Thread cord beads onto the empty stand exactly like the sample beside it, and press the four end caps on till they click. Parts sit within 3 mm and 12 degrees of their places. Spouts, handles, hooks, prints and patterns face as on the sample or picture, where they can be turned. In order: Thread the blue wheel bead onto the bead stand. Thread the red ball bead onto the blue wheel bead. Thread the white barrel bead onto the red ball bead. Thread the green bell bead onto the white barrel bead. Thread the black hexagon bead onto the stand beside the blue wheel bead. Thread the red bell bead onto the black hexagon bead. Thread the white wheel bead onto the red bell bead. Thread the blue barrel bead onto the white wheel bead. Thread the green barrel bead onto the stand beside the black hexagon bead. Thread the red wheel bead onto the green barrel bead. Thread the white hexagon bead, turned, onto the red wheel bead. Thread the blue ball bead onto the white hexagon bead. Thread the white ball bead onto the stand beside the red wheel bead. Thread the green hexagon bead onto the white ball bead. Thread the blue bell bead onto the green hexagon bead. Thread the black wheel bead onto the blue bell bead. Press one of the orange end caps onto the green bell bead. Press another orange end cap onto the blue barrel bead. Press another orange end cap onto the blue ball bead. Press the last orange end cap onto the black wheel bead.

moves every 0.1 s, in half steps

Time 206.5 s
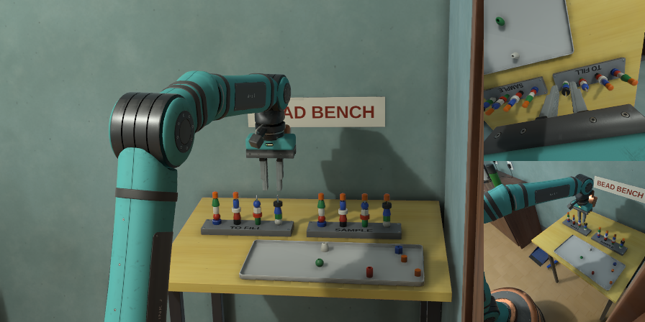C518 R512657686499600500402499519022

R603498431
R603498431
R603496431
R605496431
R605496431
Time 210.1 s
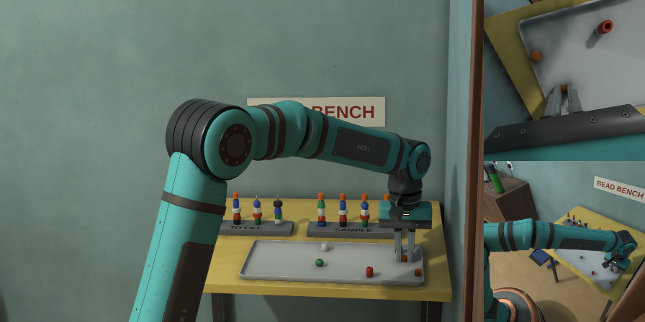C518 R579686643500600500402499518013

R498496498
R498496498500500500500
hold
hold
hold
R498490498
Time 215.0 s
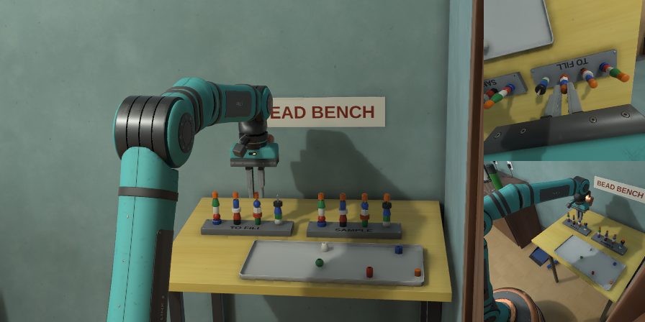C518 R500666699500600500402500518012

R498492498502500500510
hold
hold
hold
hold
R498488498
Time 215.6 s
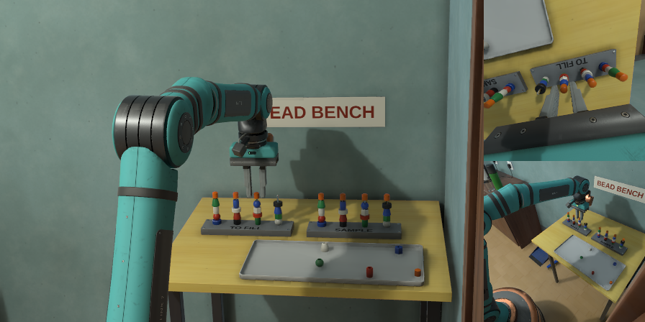C518 R500665699500600500402500518022

R499480496
R508470488
R520468478
R543474457
R566486439
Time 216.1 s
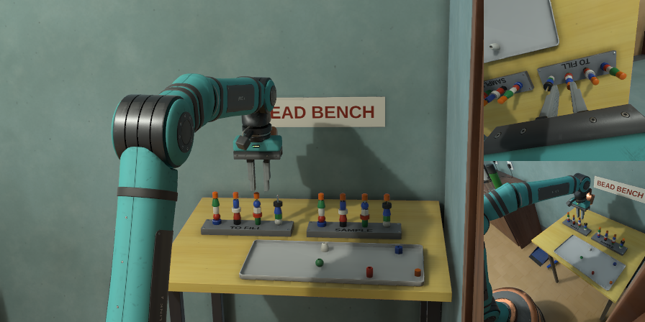C518 R503660696500600500402500518022

R583494424
R589496418
R590496416
R592498414
R592498414
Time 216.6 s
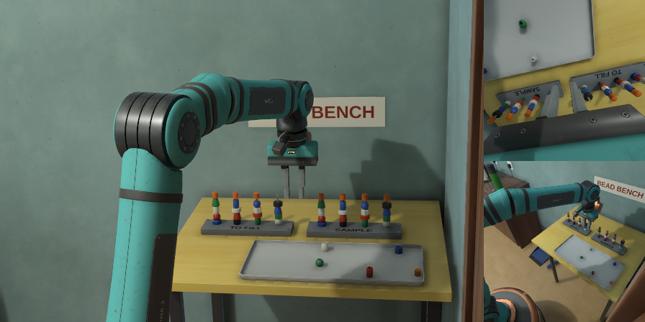C518 R524660678500600501402500518022

R592498414
R592496416
R592496414
R590496414
R590498414
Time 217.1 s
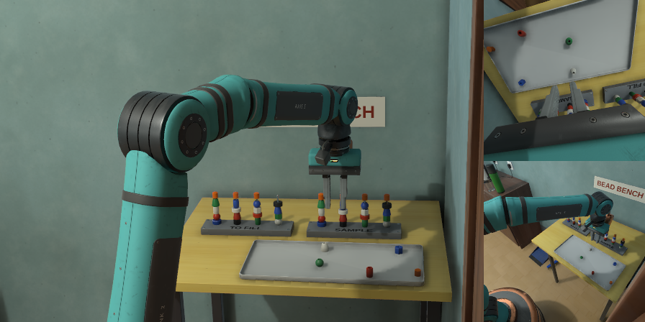C518 R546660658500600501402499518022

R592498416
R592498416
R590506416
R588516417
R585538421
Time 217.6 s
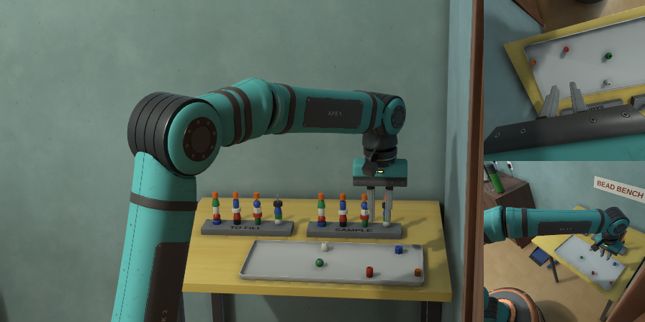C518 R567661639500600501402500518022

R578554427
R566568439
R552568452
R531552470
R513530483
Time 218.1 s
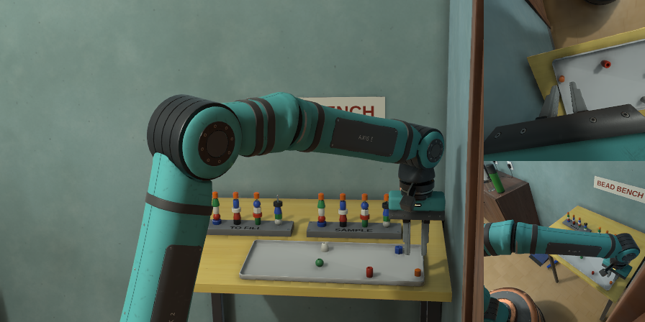C518 R582676626500600500402500518022

R501512494
hold
hold
hold
R500502500
R500510500
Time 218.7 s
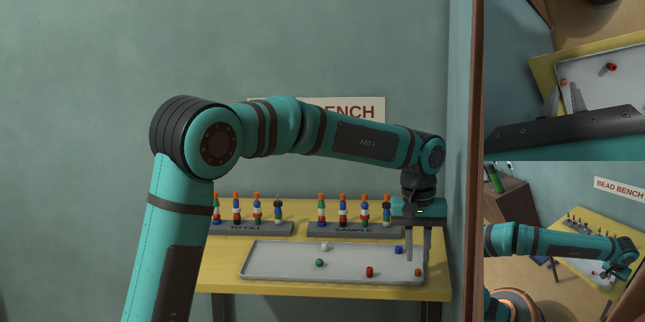C518 R582678626500600500402500518022

R500520500
R500524500
R500522498
R498518498
R498512498
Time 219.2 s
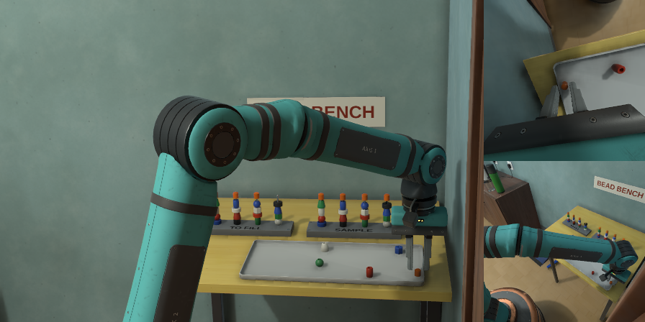C518 R583683626500600500402500518022

R498506498
hold
R500498498
R500498498500500500495
hold
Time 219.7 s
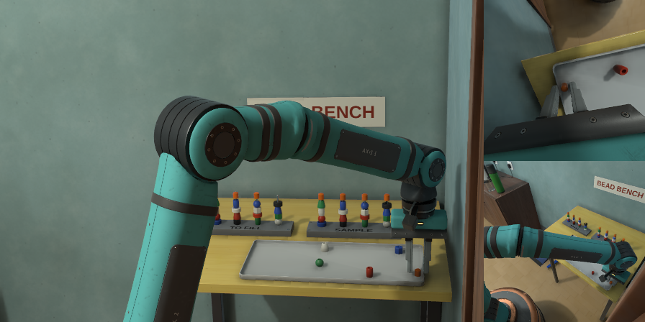C518 R583685626500600500402500518021

hold
R498496498500500500495
hold
R498496498500500500496
hold
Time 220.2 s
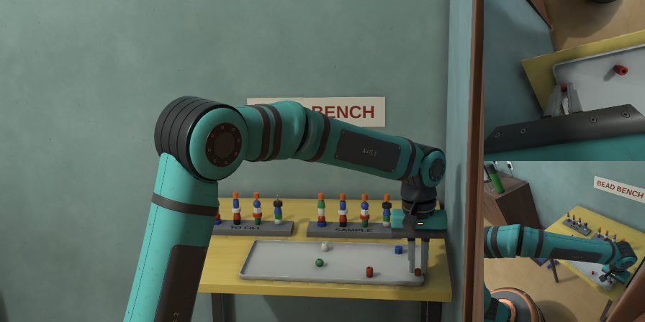C518 R582685626500600500402500518012

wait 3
R500492498
R498482500
R491458506
R481436516
R461420534
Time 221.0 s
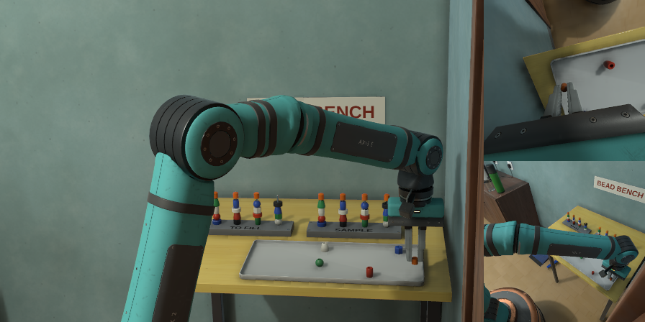C518 R580677628500600500402500518012

R448414550
R436420563
R430426570
R422444575
R417460580
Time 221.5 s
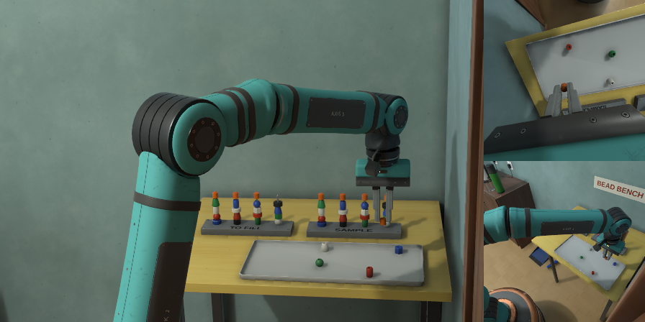C518 R565661644500600500402500518012

R414480583
R414490585
R412496585
R412498585
R412498585
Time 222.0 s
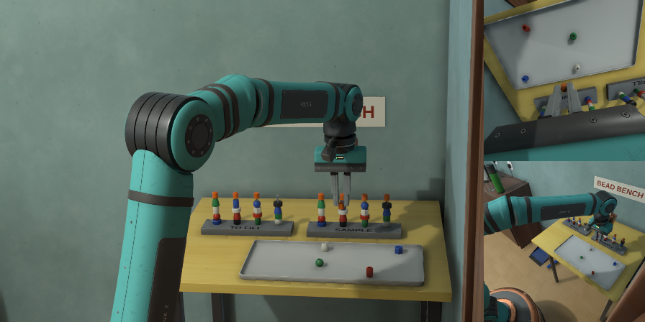C518 R545659664500600499402500518012

R414498585
R414498585
R412498585
R412496585
R414498583
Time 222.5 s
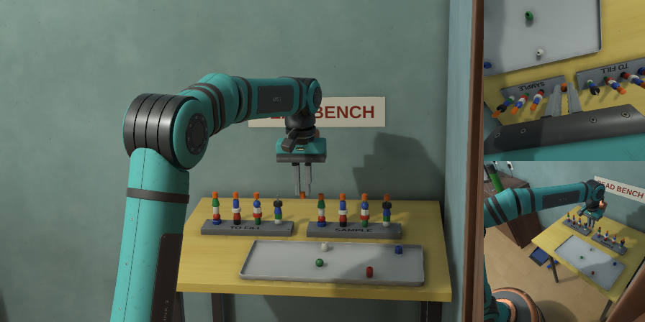C518 R525659684500600500402500518012

R421496578
R429496568
R450496548
R470498526
R487496508
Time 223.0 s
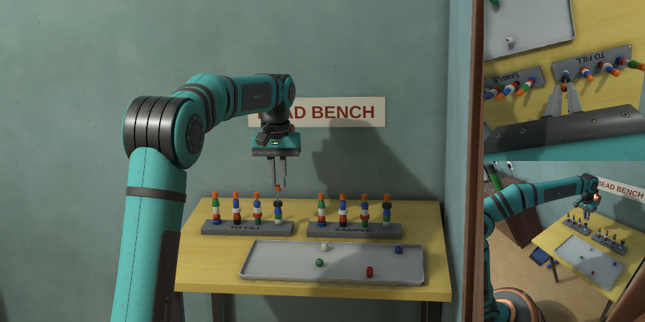C518 R513659697500600500402500518012

hold
hold
hold
R498504498500500500490
R498508498
R498514498
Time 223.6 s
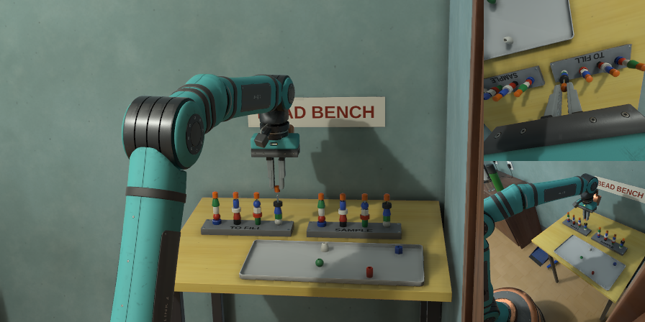C518 R512660697500600500402500518011

R500516498
R500516498
R500516498
R498514498
R498514498
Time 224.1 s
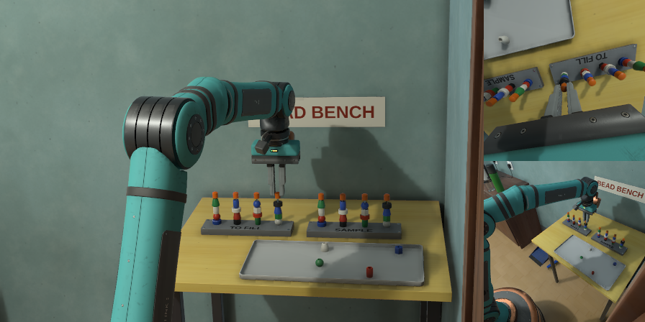C518 R513664697500600500402500518011

R498514498
R500516498
hold
hold
R500508498
R500500498
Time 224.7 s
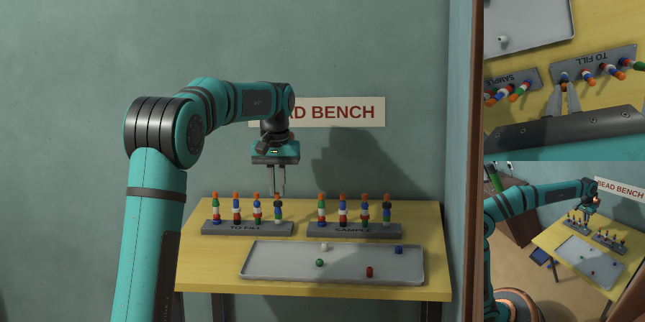C518 R512664697500600500402500518011

R500496498
R500494498
R500492498502500498500
hold
hold
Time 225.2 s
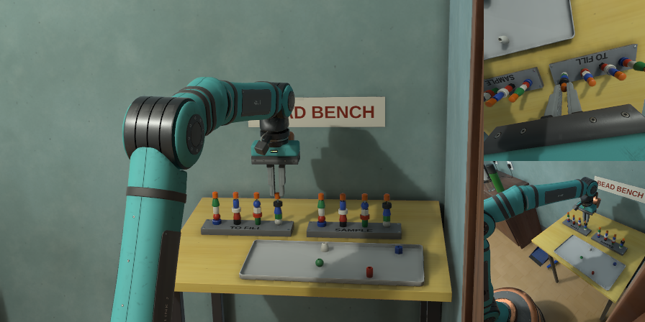C518 R512664697500600500402500518011

R500492498502500500511
hold
hold
R498496498
R498496498
R498490498
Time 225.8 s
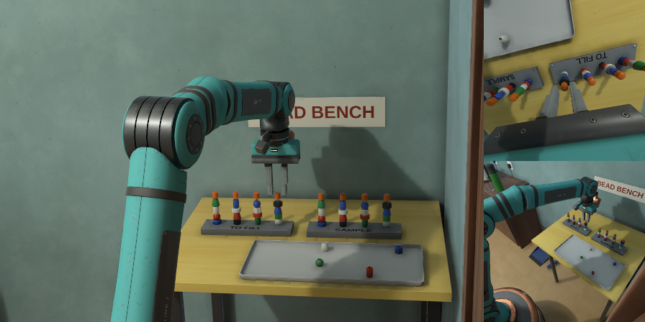C518 R513664697500600501402500518022

R497480494500500500538
R494456481
R491434465
R490416445
R488418435
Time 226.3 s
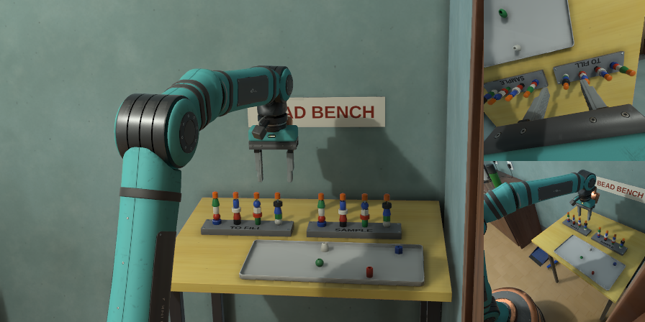C518 R511652690500600501402500518060

R490438447
R492462469
R495484487
hold
R499496496
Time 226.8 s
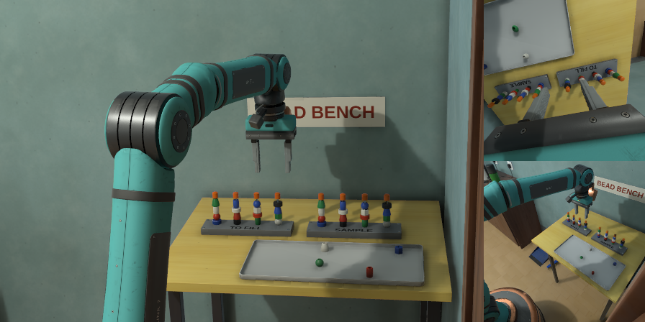C518 R510645685500600501402500518060

hold
hold
hold
hold
hold
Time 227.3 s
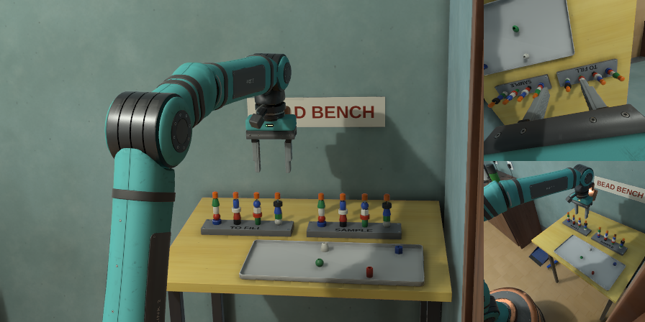C518 R510645685500600500402500518060

hold
hold
hold
hold
hold
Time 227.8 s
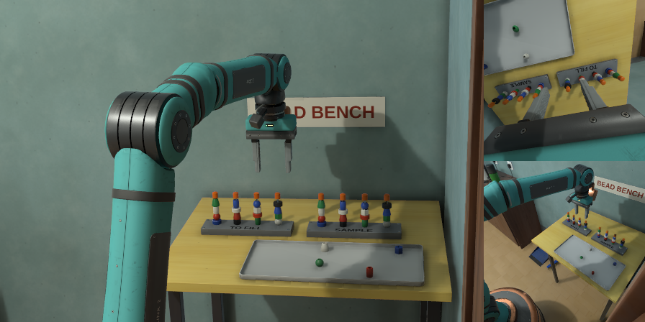C518 R510645685500600500402500518060

done
